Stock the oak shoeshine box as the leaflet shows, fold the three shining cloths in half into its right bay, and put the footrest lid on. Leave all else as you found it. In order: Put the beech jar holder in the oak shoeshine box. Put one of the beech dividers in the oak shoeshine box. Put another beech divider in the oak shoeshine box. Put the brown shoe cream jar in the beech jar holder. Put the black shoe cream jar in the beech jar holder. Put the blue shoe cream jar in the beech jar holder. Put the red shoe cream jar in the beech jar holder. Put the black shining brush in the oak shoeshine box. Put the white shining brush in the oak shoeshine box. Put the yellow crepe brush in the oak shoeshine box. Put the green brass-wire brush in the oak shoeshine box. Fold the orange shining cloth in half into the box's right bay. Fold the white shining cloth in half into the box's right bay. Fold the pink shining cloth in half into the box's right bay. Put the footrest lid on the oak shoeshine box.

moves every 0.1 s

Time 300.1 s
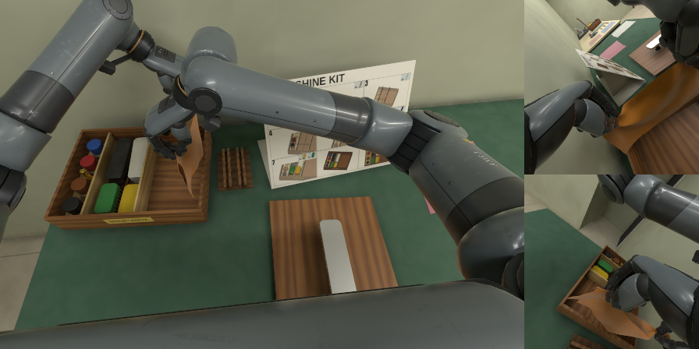C559 R454604327500600500400500493000t517544621i524557624m506554623r486543557e563578313 L453609371500600500400500494000t518457622i524443625m506446624r486457557e401574290 E494558

R506492500500502500500 L513494500500503500500
R507493500500503500500 L513495500500503500500
R510494500500503500500 L514497500500503500500
R511494500500504500500 L516498500500503500500
R511497501500504499500 L516498500500503500500
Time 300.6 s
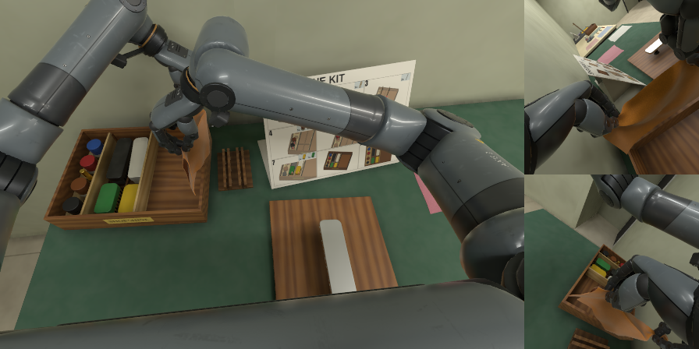C559 R458600327500600500400500499000t517544621i524557624m506554623r486543557e567577312 L460607371500600500400500500000t518457622i524443625m506446624r486457557e405573293 E494558

R509500501500503499500 L515499501501502500500
R507505502500503500500 L513503502501502500500
R506509503 L512507502500502500500
R504512502500501500500 L509511501500502500500
R503513502 L507514501
